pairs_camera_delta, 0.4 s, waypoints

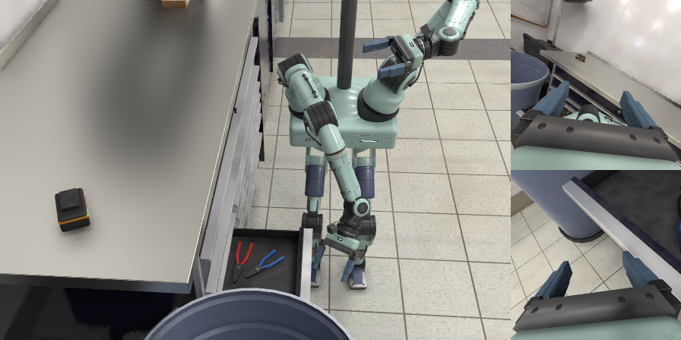R 234 319 1887, -38 93 2, -81 -34 47, 93. L 333 -306 1674, -95 26 -15, -30 -77 56, 94. Camera 1489, -4 -77 -63

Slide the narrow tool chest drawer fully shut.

R: position x=-113 y=-4 z=+14 rotation rx=+0.3 ry=+0.2 rz=+0.6 grip=+1 | L: position x=-1 y=+0 z=+0
